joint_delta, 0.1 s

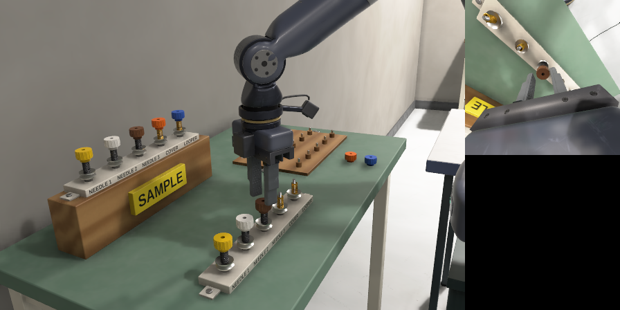R joints -40 44 78 0 57 157, 447 319 84, 0 0 -100, -89 46 0, 33. Torso joints 529. Base. Camera 123 930 410, 50 -80 -35, -86 -51 -5

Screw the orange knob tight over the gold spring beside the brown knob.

R514451510500540316500 B500500500
